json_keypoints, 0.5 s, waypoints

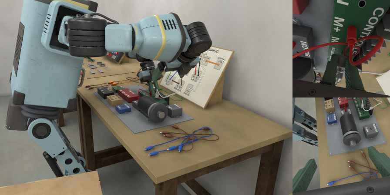R 300 -485 254, 0 70 -72, 100 0 -1, 100. L 441 -144 56, 1 -55 -83, 100 1 0, 16. Base. Camera -190 -1262 518, 43 83 -35, 89 -46 0
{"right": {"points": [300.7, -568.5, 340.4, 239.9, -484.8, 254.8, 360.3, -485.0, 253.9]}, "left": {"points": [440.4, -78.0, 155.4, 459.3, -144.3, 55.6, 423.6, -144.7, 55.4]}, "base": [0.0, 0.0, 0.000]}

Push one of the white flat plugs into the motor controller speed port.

{"right": {"points": [300.5, -568.4, 341.1, 239.8, -484.7, 255.5, 360.2, -484.9, 254.7]}, "left": {"points": [440.3, -80.2, 150.0, 451.2, -145.8, 49.5, 430.9, -146.0, 49.5]}}
